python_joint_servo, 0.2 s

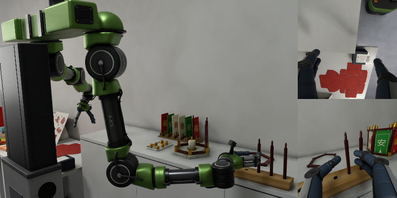R joints 52 0 94 89 -77 4, 550 -513 116, 96 -26 1, -26 -96 0, 31, tips 0 -24 145, 12 24 147, -12 24 147. L joints 42 73 4 154 107 138, 529 683 85, 0 0 -100, -100 0 0, 126, tips 0 75 145, 12 -74 147, -12 -74 147. Torso joints 761. Base. Camera -490 -996 509, 70 70 -14, 71 -71 -3
right.servo_j([0.913, 0.001, 1.641, 1.561, -1.345, 0.066])
right.gripper.move(0.031)
right.move_thumb(0.000, -0.024, 0.145)
right.move_index(0.012, 0.024, 0.147)
right.move_middle(-0.012, 0.024, 0.147)
left.servo_j([0.728, 1.269, 0.063, 2.679, 1.861, 2.401])
left.gripper.move(0.126)
left.move_thumb(0.000, 0.075, 0.145)
left.move_index(0.012, -0.074, 0.147)
left.move_middle(-0.012, -0.074, 0.147)
torso.move(0.761)
base.move(0.000, 0.000, 0.000)

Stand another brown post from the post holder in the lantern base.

right.servo_j([0.875, 0.056, 1.579, 1.560, -1.307, 0.060])
right.gripper.move(0.032)
right.move_thumb(0.000, -0.025, 0.145)
